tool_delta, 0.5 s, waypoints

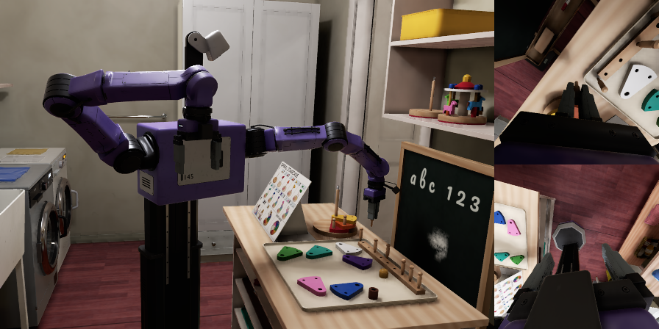R -119 246 1125, 0 100 0, -81 0 -59, 94. L 553 589 1819, -1 100 0, -74 -1 -67, 14. Base. Camera 1505, 1 21 98, 100 -3 0

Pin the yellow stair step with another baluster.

R500501500500500500500 L399494484500499476486 B500500500
